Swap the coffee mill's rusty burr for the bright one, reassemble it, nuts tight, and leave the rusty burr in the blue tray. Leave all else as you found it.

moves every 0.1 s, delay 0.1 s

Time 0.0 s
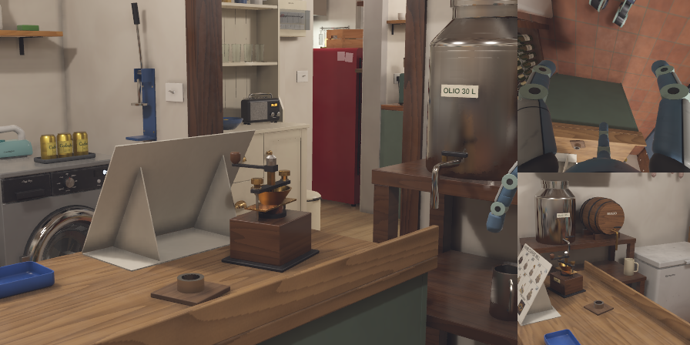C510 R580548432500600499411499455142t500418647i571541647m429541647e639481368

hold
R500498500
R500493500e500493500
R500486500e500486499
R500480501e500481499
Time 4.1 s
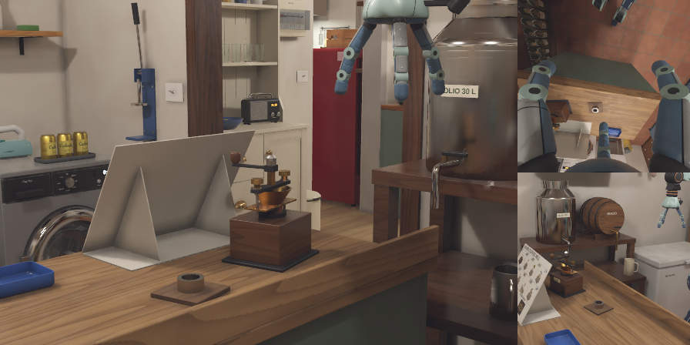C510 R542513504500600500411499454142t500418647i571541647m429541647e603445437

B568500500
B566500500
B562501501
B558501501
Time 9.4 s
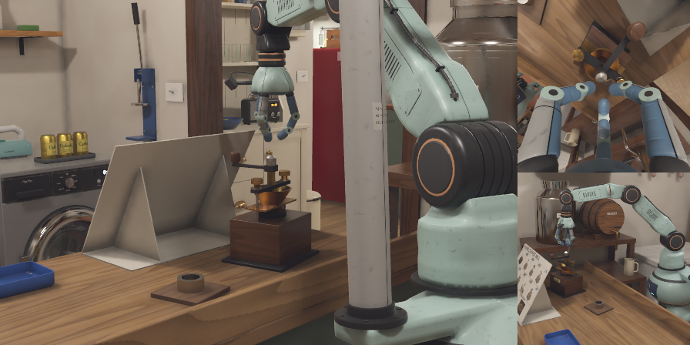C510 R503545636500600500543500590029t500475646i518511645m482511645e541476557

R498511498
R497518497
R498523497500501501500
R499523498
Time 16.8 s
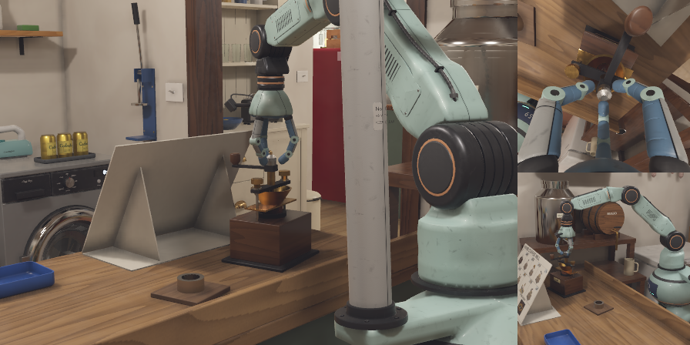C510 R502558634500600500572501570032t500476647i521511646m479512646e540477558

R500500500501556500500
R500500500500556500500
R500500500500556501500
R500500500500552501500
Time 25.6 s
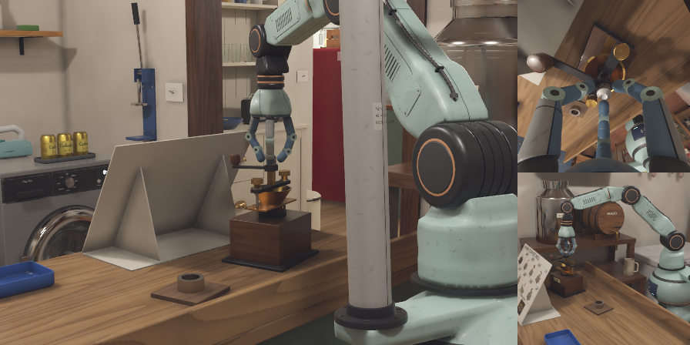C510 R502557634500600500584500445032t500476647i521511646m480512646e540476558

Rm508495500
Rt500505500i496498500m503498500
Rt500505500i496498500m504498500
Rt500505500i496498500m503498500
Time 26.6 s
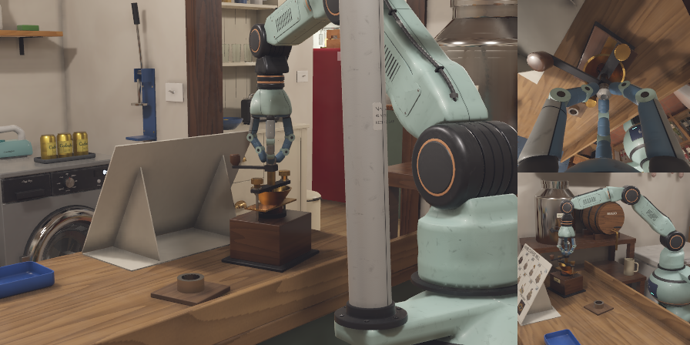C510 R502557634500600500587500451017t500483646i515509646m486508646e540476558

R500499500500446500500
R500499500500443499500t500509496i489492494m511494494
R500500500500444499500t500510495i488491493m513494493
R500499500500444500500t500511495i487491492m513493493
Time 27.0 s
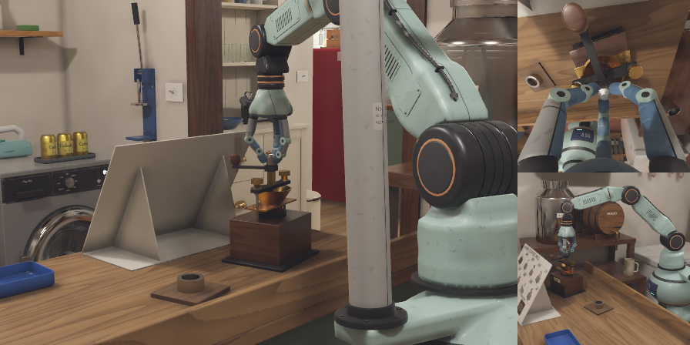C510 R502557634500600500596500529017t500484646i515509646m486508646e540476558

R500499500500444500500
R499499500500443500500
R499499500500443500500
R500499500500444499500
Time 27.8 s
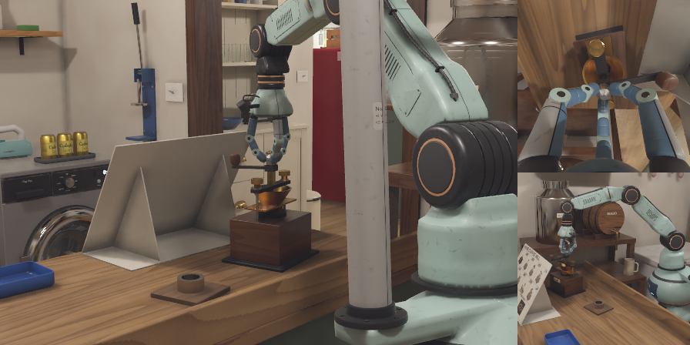C510 R502557634499600500459500591017t500484646i514509646m486507646e540476558

R499499499500444499500
R499499499500444500500
R500500499499443500500
R500499499500444499500
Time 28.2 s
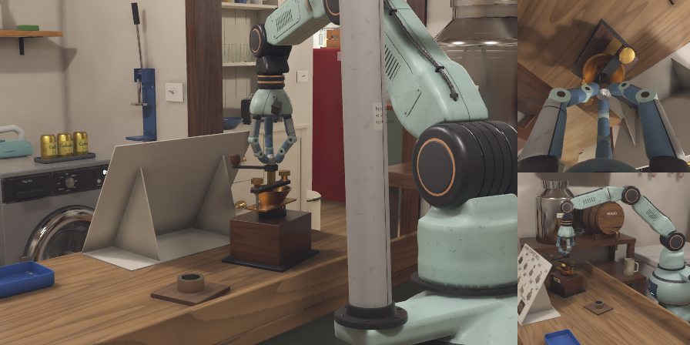C510 R502557634499600500404499530017t500484646i514509646m486508646e540476558

R499499499500444499500
R500499499500444500500
R500500499500443500500
R500500499500444499500
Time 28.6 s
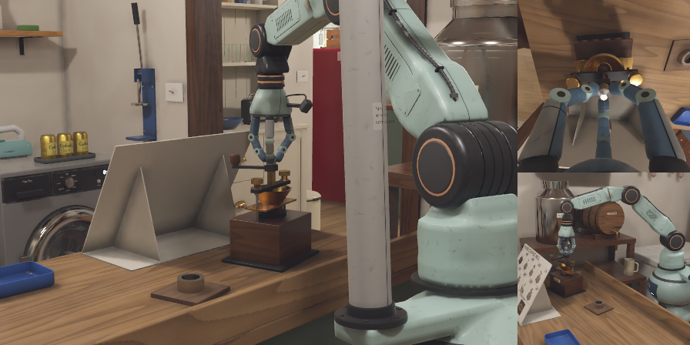C510 R502557634499600500415500448017t500484646i514509646m486508646e540476558

R500499499500444499500
R500499499499444499500i489490493m514495493
R500499499500444500500
R500499499500447500500
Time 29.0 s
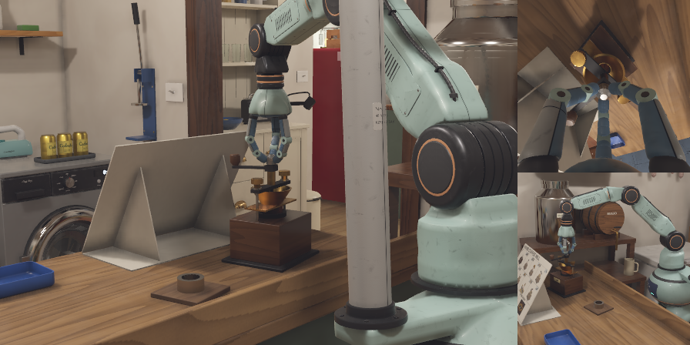C510 R502557634500600500483500402017t500484646i515508646m487508646e540477558

R501499499500467500500
R500500500500489500500
hold
Rt500509496i489492494m511495495
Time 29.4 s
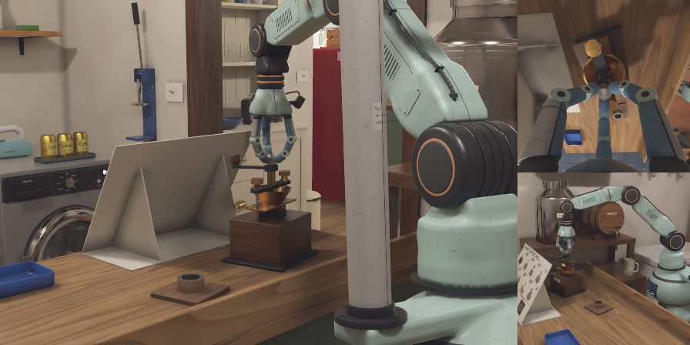C510 R502557634499600500522500403017t500484646i515508646m487508646e540476558

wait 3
R501500500
hold
hold
R501500499500501500500t500505498i494496497m505497497
R501500499500506500500t500499500i499500500m501500500
R500500500500526500500t500498500i502501500m498501500
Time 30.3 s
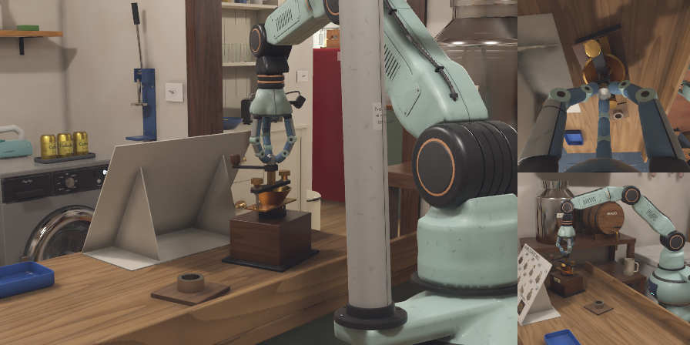C510 R502557634499600500520500402018t500483647i515508646m486508646e540476558

R500501500500546500500t500497500i504502500m497502500
R500501500500554500500t500495500i505504500m494503500
R500500500500555500500i503503500m494503500
R500499500500556500500
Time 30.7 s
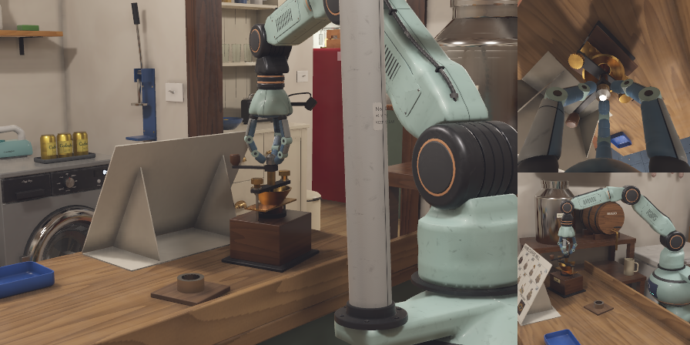C510 R502557634500600500455500410028t500478647i520510646m482511646e540476558

R500500500500556501500
R500500500500556501500
R500500500500556500500
R500500500500556500500
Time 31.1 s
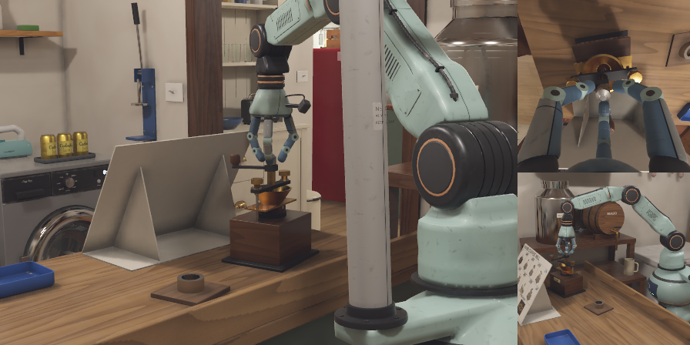C510 R502557634500600500403500474032t500476647i520511646m479513646e540476558

R500500500500556501500
R500500500500556501500
R500500500500555500500
R500500500500555500500
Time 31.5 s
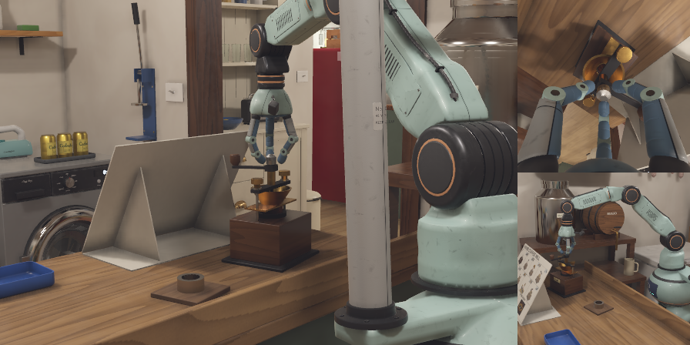C510 R502557634500600500416500555032t500476647i520511646m479513646e540476558

R500500500500556501500
R500500500500556501500
R500500500500556500500
R500500500500556500500
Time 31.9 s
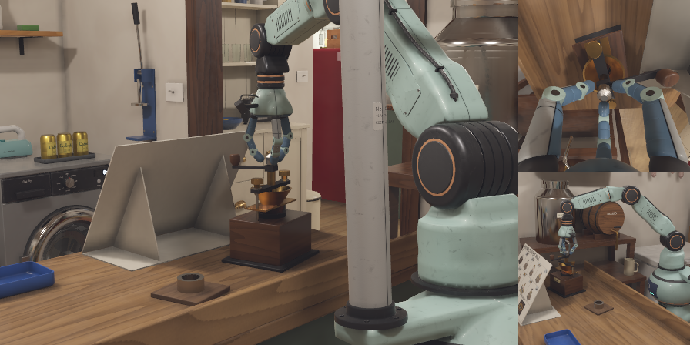C510 R502557634500600500486500599032t500476647i520511646m479513646e540476558

R500500500500555501500
R500500500500555501500
R500500500500556500500
R500500500500556500500
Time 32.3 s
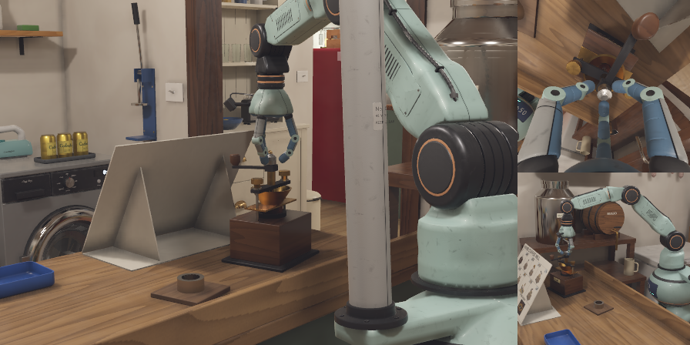C510 R502557634499600500564501577032t500476647i520511646m479513646e540476558

R500500500501556500500
R500500500501556500500
R500500500500556501500
R500500500500556501500
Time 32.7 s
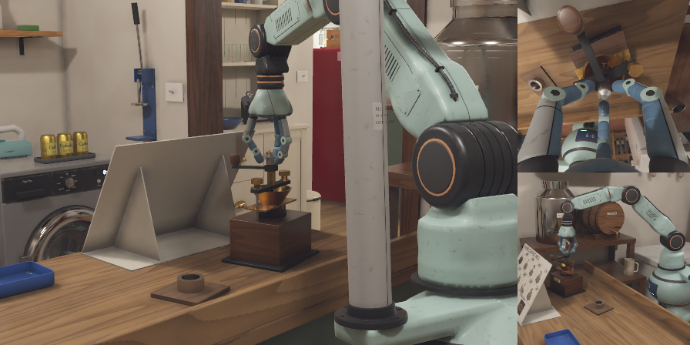C510 R502557634500600500600500503032t500476647i520511646m479513646e540476558

R500500500500552500500
R500500500500532500500
hold
hold
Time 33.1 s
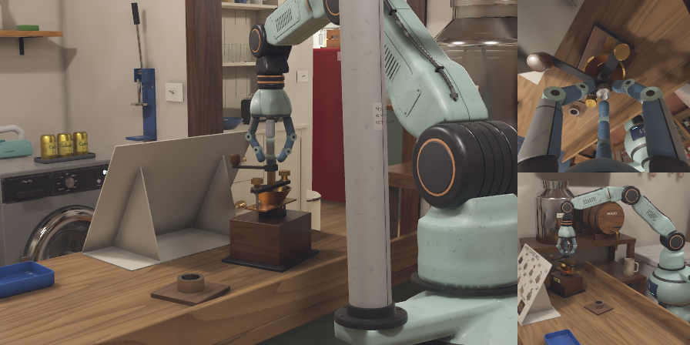C510 R502557634500600500584500445032t500476647i520511646m479513646e540476558

hold
Rt500506500i497498501m508495501
hold
Rt500506500i496498500m504497500
Rt500505500i495497500m504498500
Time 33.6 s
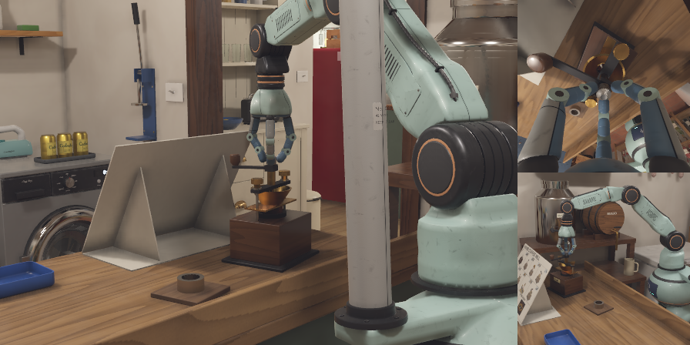C510 R502557634500600500584500445022t500481647i518510647m485509647e540476558

Rt500502499i497499499m504498498
Rt500505497i494497497m508495496
Rt500508496i491495495m511493494
Rt500509496i490494495m511493494
R500499500500488500500
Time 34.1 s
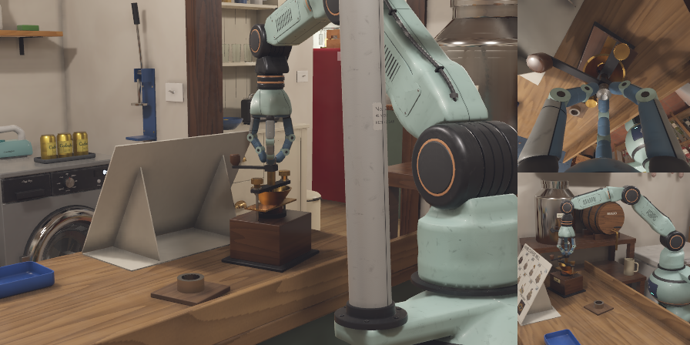C510 R502557634500600500584500445017t500483646i515509646m487508647e540476558

R500499500500465500500i490494495m511493494
R500499500500449500500
R500499500500444499500t500509496i489493494m513493493
R500499500500444499500t500510495i488492493m514492492
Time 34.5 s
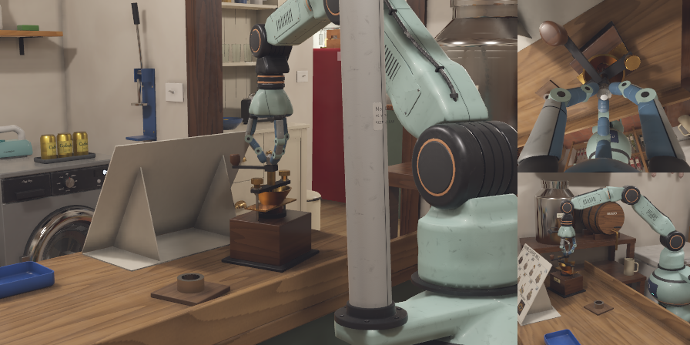C510 R502557634500600500600500498017t500483646i515509646m486508647e540476558

R500499500500444500500t500511494i487492492m515492491
R500499500500444500500t500511495i487491492
R500499500500444500500
R499499500500444500500
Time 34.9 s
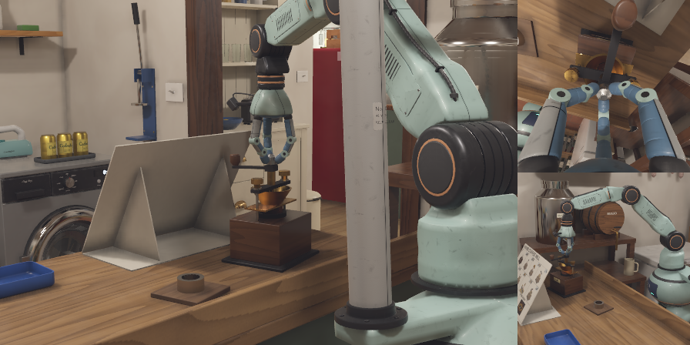C510 R503557634500600500568500573017t500484646i515509646m487508646e540476558

R499499500500444499500
R499499500500443499500
R499499499499444500500
R499499499499444500500
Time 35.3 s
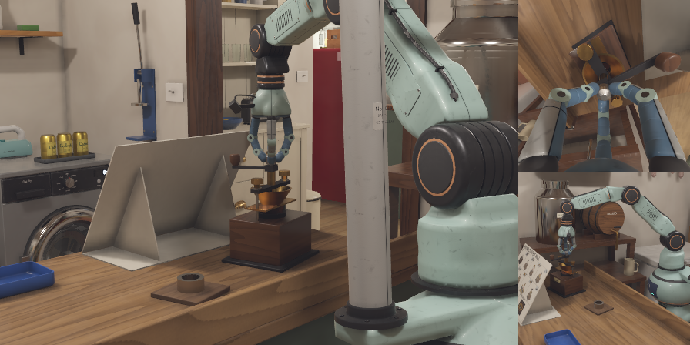C510 R503557634500600500489500599017t500484646i514509646m486508646e540476558

R499499499500444500500
R499499499500444500500
R499499499500443499500
R499499499500443499500
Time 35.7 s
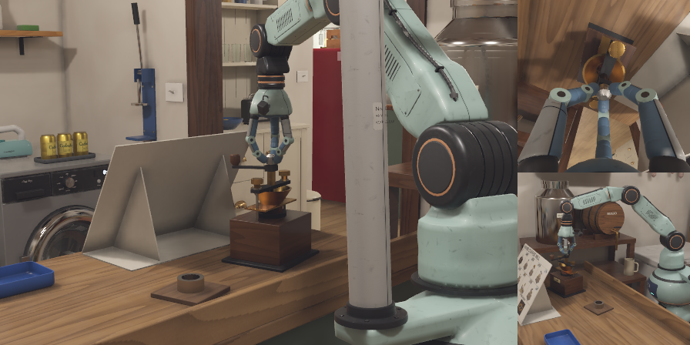C510 R502557634499600500419500558017t500484646i514509646m486508646e540476558

R500499499500443500500
R500499499500444500500i489491493m516492491
R500499498500444499500
R500499498500444499500
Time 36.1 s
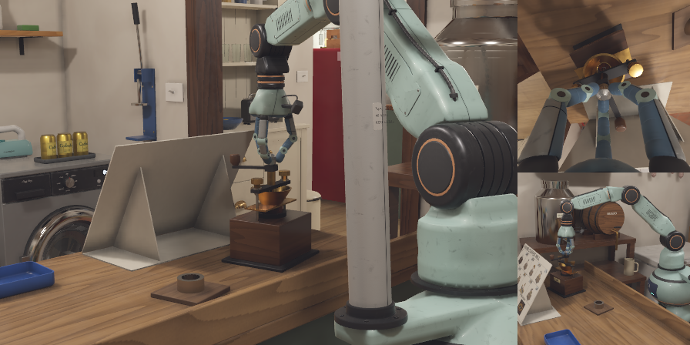C510 R502557634499600500403500477017t500484646i514508646m486507646e540476558

R500499499500443499500
R500499499500444500500
R501499499499444500500
R501499499500444499500
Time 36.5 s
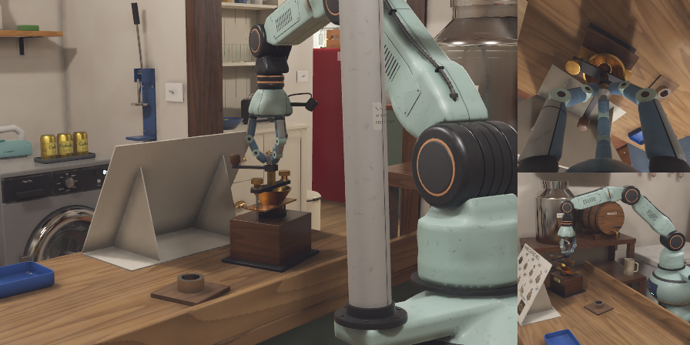C510 R502557634499600500453500412017t500483646i515508646m487507646e540476558

R501499499500444499500
R501499499500456500500
R501499500500479500500
R501499500500495500500
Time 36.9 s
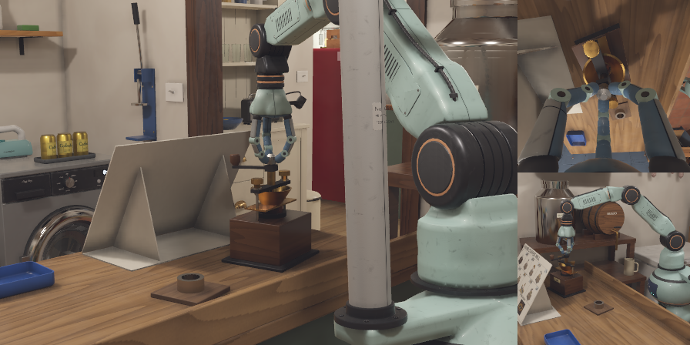C510 R502557634499600500521500402017t500483646i515508646m487507646e540476558

hold
hold
R500499500500502500500t500506497i494495497m508496496
R500499500500507500500t500499500i499500500m501500500
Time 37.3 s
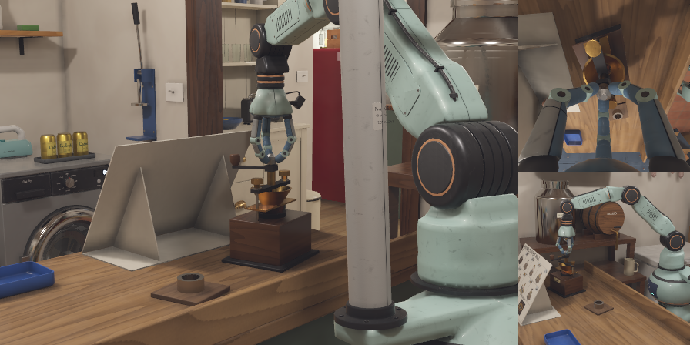C510 R502557634499600500522500402017t500483646i515508646m487507646e540476558

R501499500500526500500t500498500i502501500m498501500
R501499500500545500500t500496500i503502500m496502500
R500500500500554500500t500494500i505504500m493503500
R500501500500555500500i504503500m493503499
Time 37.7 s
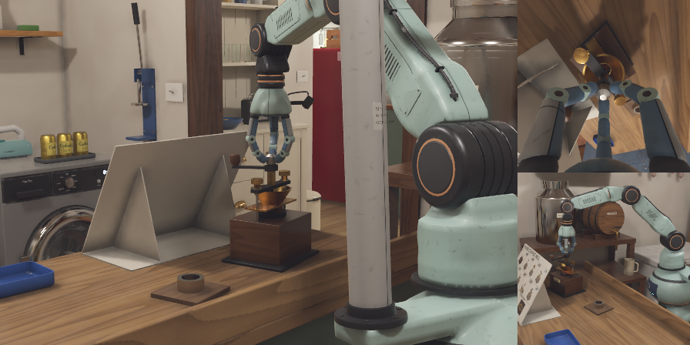C510 R502557634500600500475500403024t500480647i518510646m484510647e540476558

R500501500500556500500m496502500
R500500500500556501500m499501500
R500500500500556501500
R500500500500556500500
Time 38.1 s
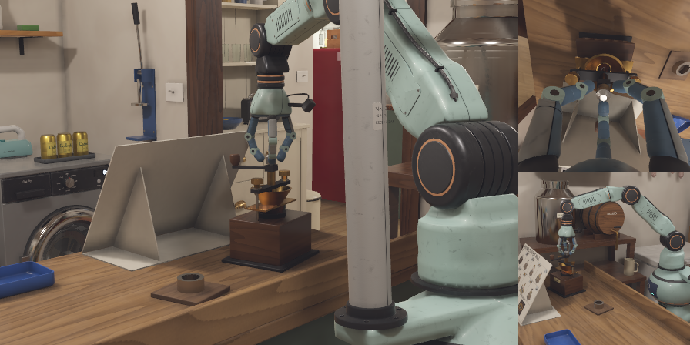C510 R502557634499600500411500454033t500476647i521512646m479512647e540476558

R500500500500556500500
R500500500500556501500
R500500500500556501500
R500500500500556500500
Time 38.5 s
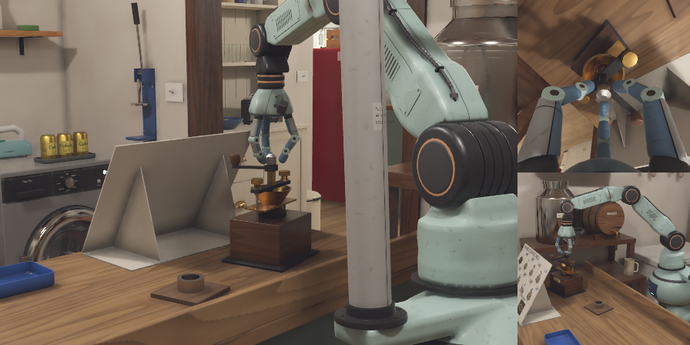C510 R502557634499600500407499537033t500476647i521512646m479512647e540476558

R500500500500555500500
R500500500500556501500
R500500500500556501500
R500500500500555500500
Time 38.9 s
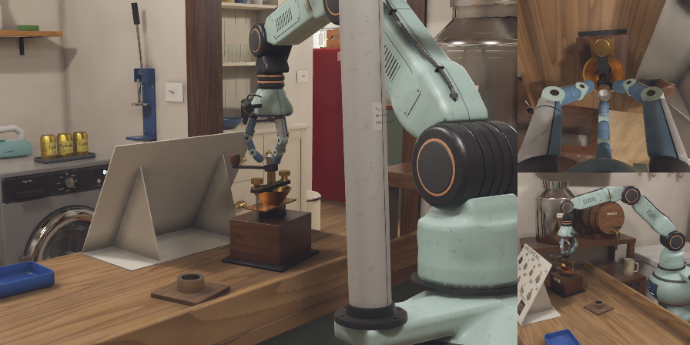C510 R502557634500600500466500594033t500476647i521512646m479512647e540476558

R500500500500555500500
R500500500500556501500
R500499500500556501500
R500499500500556500500
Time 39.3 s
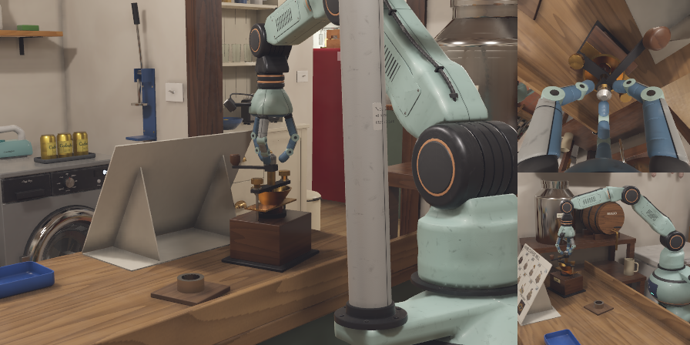C510 R502557634499600500547501588033t500476647i521512646m479512647e540476558

R500500500500556500500
R500501500501556500500
R500500500501556500500
R500500499500555501500
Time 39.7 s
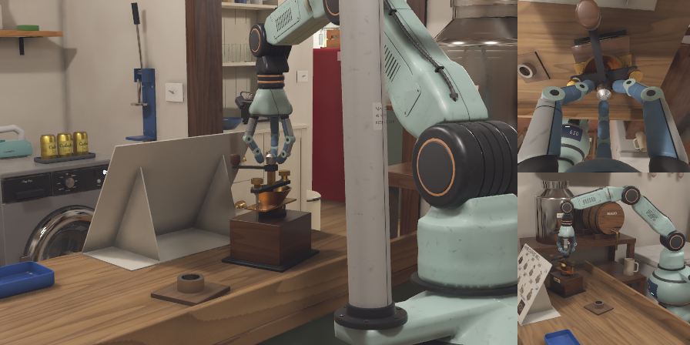C510 R502557634500600500597500524033t500476647i521512646m479512647e540476558

R500500500500556501500
R500500500500553500500
R500500500500532500500
R500500500500511500500
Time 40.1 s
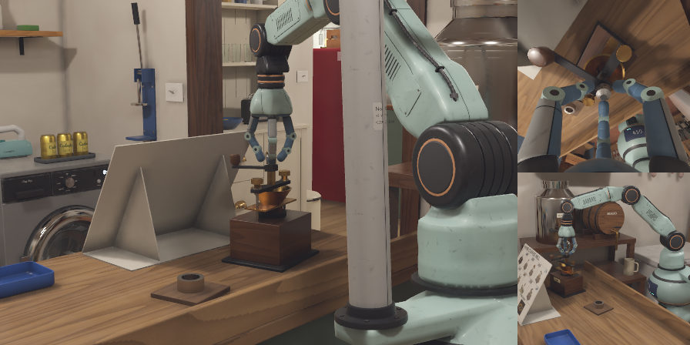C510 R502557634500600500586500449033t500476647i521512646m479512647e540476558

hold
hold
Rt500505500i496498500m505497500
Ri492495500m509495500
Rt500505500i496498501m504497500
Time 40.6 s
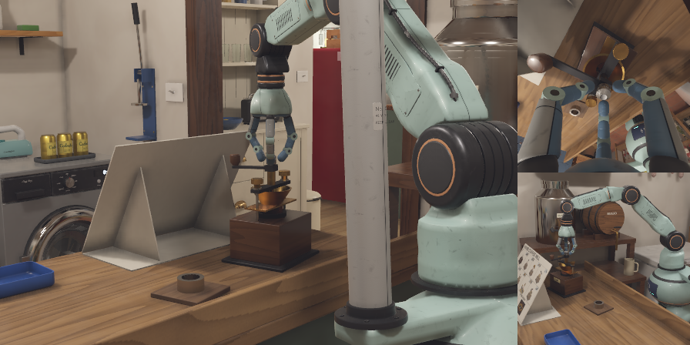C510 R502557634500600500583500445031t500477647i520512646m480512647e540476558

Rt500505500i496498500m505497500
Rt500501499i499499499m502499499
Rt500505497i493496496m507496496
Rt500509495i488493493m512493493
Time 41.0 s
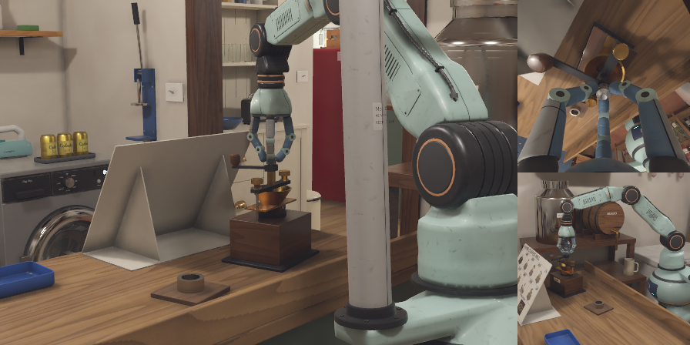C510 R502557634500600500584500445020t500481647i516509647m486508647e540476558

Rt500511495i485491492m515492492
R499499500500496500500m514492492
R499499500500476500500
R500499500500455500500
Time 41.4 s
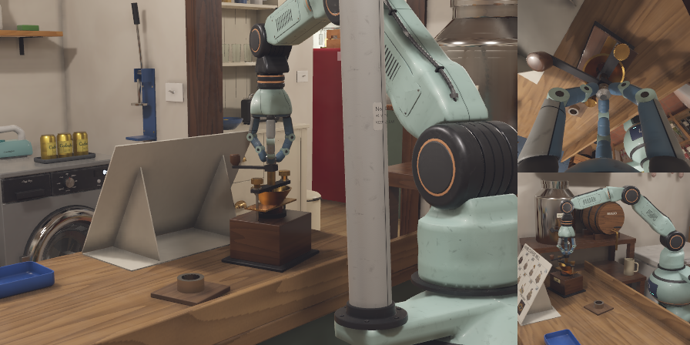C510 R502557634500600500587500451017t500483646i514508646m487508646e540476558

R500499500500446500500
R499499500500444500500
R499499500500444500500
R499499500500444500500
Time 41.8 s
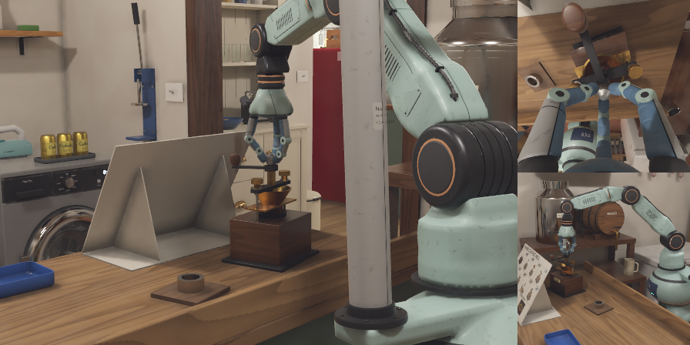C510 R503557634500600500596500529017t500483646i514509646m487508646e540476558

R499499499500443500500
R499499499500444500500
R499499499500444499500
R499499499500444499500
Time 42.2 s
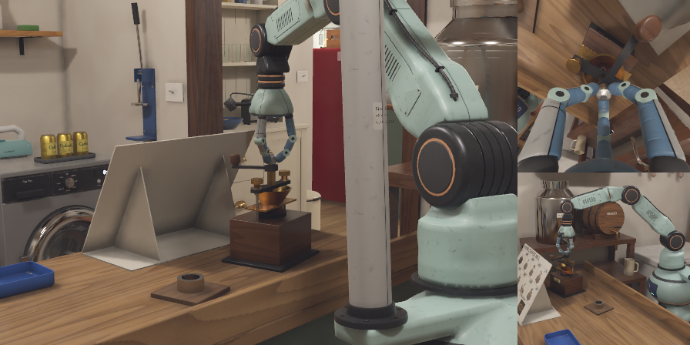C510 R503557634500600500541500591017t500483646i514509646m487508646e540476558

R499499499500444500500
R500499499499443500500
R500499499499444499500
R500499499500444499500i488490493
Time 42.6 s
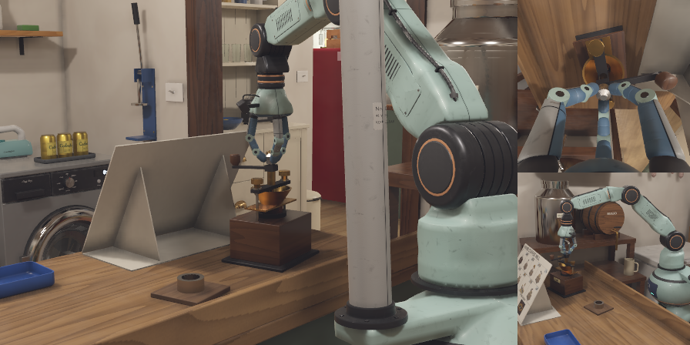C510 R502557634500600500459500591017t500483646i514509646m486508646e540476558

R500499499500443500500
R500499499500444500500
R500499499500444499500
R500499499500444499500
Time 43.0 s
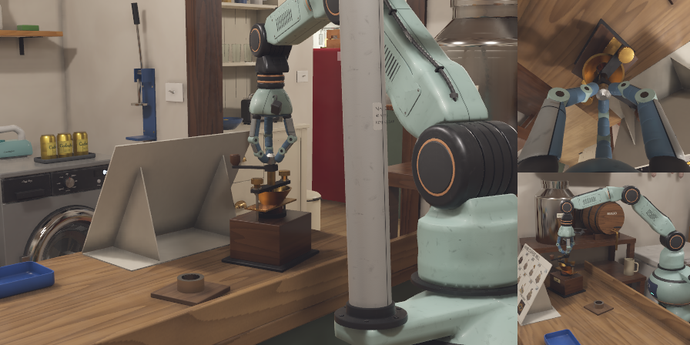C510 R502557634499600500404499529017t500483646i514508646m486508646e540476558

R500499499499444499500
R501499499499444500500
R501499499500444500500
R501498499501443500500
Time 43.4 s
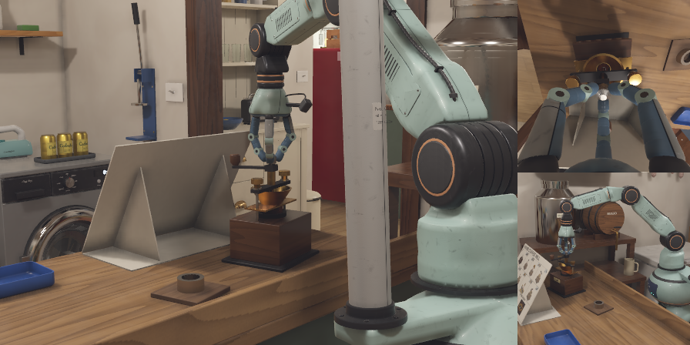C510 R502557634499600499415499448017t500483646i514508646m486507646e540477558

R500498500500444499500
R500499500500444499500
R501499500500444500500
R501498500500448500500
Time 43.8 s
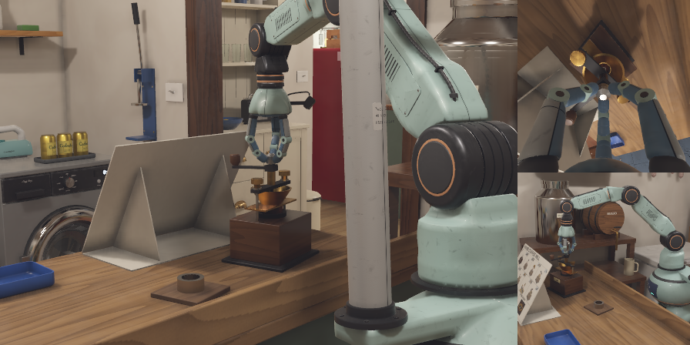C510 R502557634500600500483500401017t500483646i514508646m487507646e540476558

R500498500500468500500
R500497500500489500500
hold
R500499500
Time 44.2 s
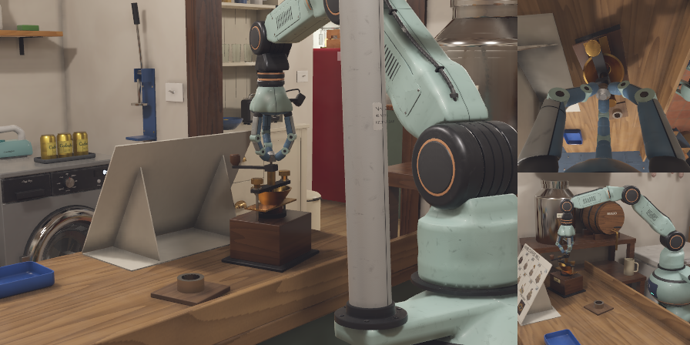C510 R502556634500600500522500403017t500483646i514507646m487508646e540476558

hold
hold
R500493499
R500488496
R499490488500503500500
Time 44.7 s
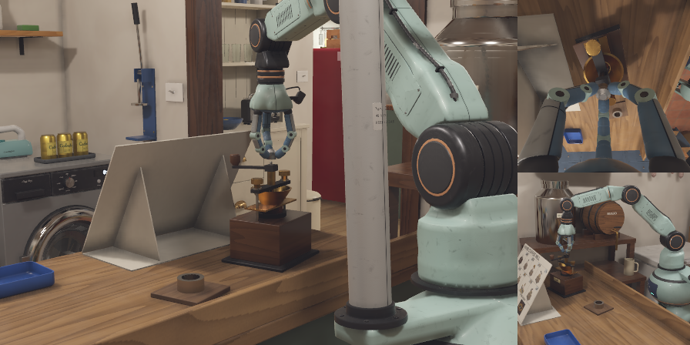C510 R502554634499600500522500402017t500483646i514507646m487508646e540476557

R499495479500506500500
R498498469500508500500
R497500462500510500500
R497503458500512500500
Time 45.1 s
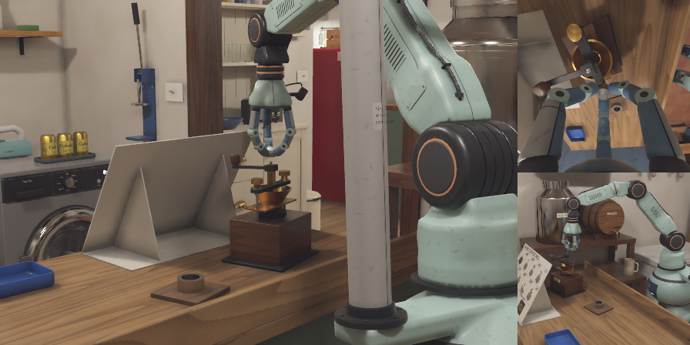C510 R502552623499600500513500401017t500483646i514507646m487508646e542469550

R497509457500514500500
R497519461500514500500
R498529467499515500500
R499537476499514500500i486492492m512491493
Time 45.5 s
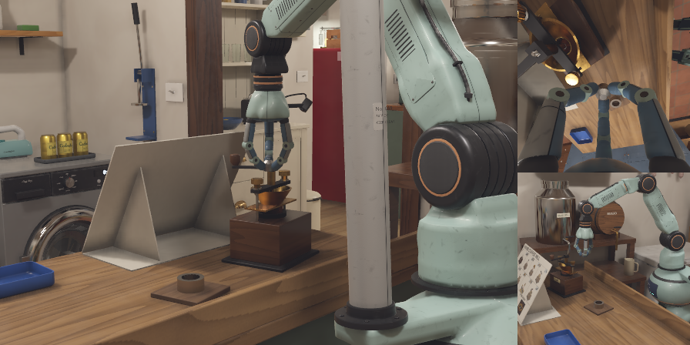C510 R501558605500600501492501400017t500483646i514507646m487508646e544461539

R498542484499513500500
R499544488500513500500
R499545489500512500500
R499545489500512501500
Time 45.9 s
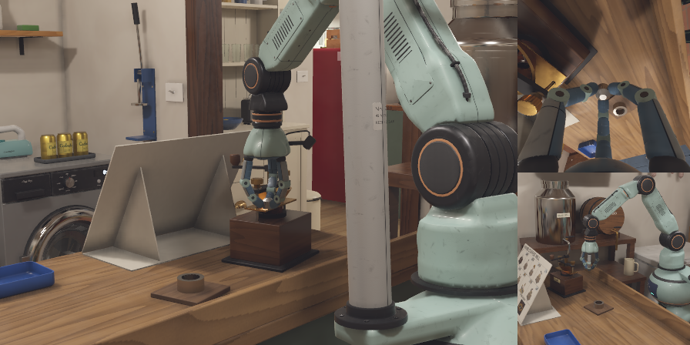C510 R500577598500600500471500404017t500482646i514508646m487507646e541462540

R499545489500512501500
R499545489500512500500
R499543490500511500500
R499539492500509500500
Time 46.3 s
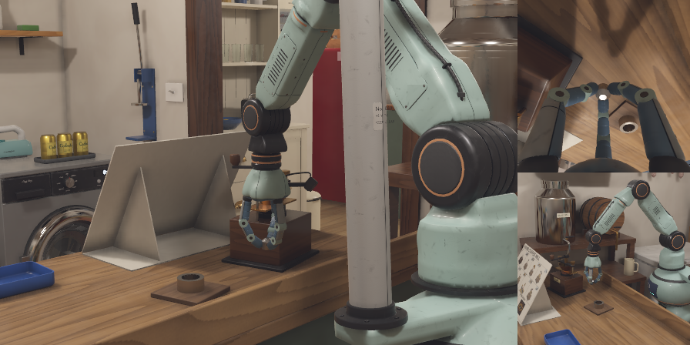C510 R500597593500600500455500411017t500482646i514508646m487507646e536468546

R499533495500505501500
R500524498500502501500
R501516499
R500508500
